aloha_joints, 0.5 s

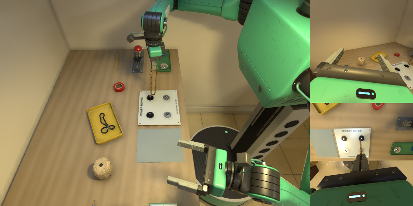R joints 78 45 -74 119 -94 101 69, 494 -180 238, 0 0 -100, 5 -100 0, 4. L joints -10 25 21 143 -123 50 -25, 489 297 312, 90 -42 -7, -43 -88 -20, 110. Torso joints 678. Camera 571 488 803, -8 -62 -78, -99 13 -1
[-0.179, 0.433, 0.366, 2.488, -2.142, 0.870, -0.437, 1.00, 1.360, 0.788, -1.294, 2.076, -1.645, 1.755, 1.207, 0.04, 0.678]

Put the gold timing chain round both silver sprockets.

[-0.178, 0.433, 0.366, 2.487, -2.143, 0.871, -0.436, 1.00, 1.325, 0.892, -1.282, 2.248, -1.629, 1.743, 1.410, 0.00, 0.678]
